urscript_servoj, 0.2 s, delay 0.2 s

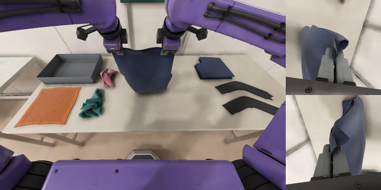R joints 131 35 82 101 -51 -104 8, 526 -93 1188, 53 1 -85, -85 0 -53, 8. L joints 158 25 50 102 -38 -76 -11, 526 99 1187, 53 0 -84, 84 0 53, 7. Torso joints 714. Base. Head 0 54. Camera 123 0 1419, 58 0 -81, 0 -100 0
servoj([2.2871, 0.6030, 1.4370, 1.7632, -0.8884, -1.8074, 0.1427]) # right
rq_move(234) # right
servoj([2.7646, 0.4355, 0.8704, 1.7739, -0.6679, -1.3221, -0.1894]) # left
rq_move(235) # left
set_torso([0.714])
set_base([0.000, 0.000, 0.0000])
set_head([0.0005, 0.9506])

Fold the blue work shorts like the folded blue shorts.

servoj([2.3015, 0.6727, 1.4089, 1.9576, -0.7924, -1.8098, 0.2562]) # right
rq_move(244) # right
servoj([2.7392, 0.5352, 0.9394, 1.9660, -0.6562, -1.4015, -0.0443]) # left
rq_move(243) # left
set_base([0.000, 0.000, 0.0001])
set_head([0.0005, 0.9483])
